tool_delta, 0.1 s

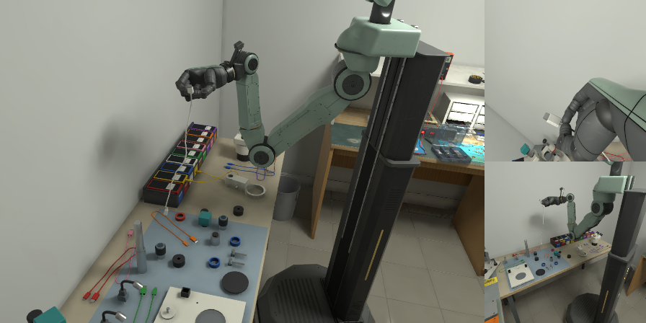R -128 399 1018, -17 31 -93, -98 0 18, 0, tips 22 46 129, 25 63 131, 8 53 80, -13 50 71. Base. Camera 1745, 3 52 86, 100 -6 0

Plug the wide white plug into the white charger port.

R502496498500500500500t501504498i501496498m500500500r500500500 B501500500
